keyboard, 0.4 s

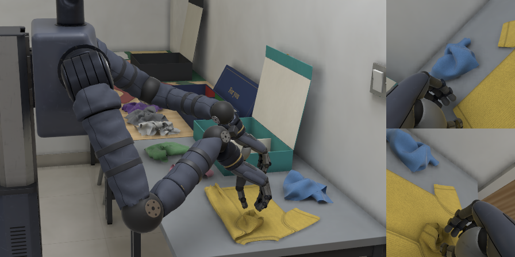R 176 694 1484, 1 100 0, 99 -1 11, 18, tips 15 30 125, 21 63 126, 4 63 125, -13 64 121, -28 66 109. L 206 703 1727, 0 100 0, -100 0 -9, 30, tips 15 -24 124, 21 -69 125, 4 -69 125, -13 -70 121, -28 -72 110. Base. Camera 1556, 1 31 95, 100 -2 0

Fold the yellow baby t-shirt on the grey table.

R> a16 f29 s3 e3
